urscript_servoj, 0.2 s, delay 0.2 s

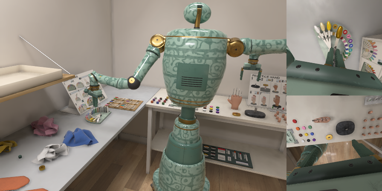R joints 13 95 -23 121 115 -91 57, 319 -439 292, 0 0 -100, 0 -100 0, 110. L joints -30 18 88 81 73 -118 109, -97 660 105, 0 1 -100, 46 89 1, 7. Torso joints 446. Base. Camera -1342 18 654, 92 21 -32, 23 -97 2
servoj([0.2243, 1.6630, -0.3960, 2.1151, 2.0068, -1.5921, 0.9956]) # right
rq_move(0) # right
servoj([-0.5161, 0.3220, 1.5344, 1.4062, 1.2720, -2.0542, 1.8956]) # left
rq_move(239) # left
set_torso([0.446])
set_base([0.000, 0.000, 0.0000])

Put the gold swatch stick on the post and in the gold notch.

servoj([0.2242, 1.6623, -0.3954, 2.1151, 2.0069, -1.5933, 0.9963]) # right
servoj([-0.5291, 0.3058, 1.5462, 1.3843, 1.2578, -2.0149, 1.8440]) # left
rq_move(242) # left
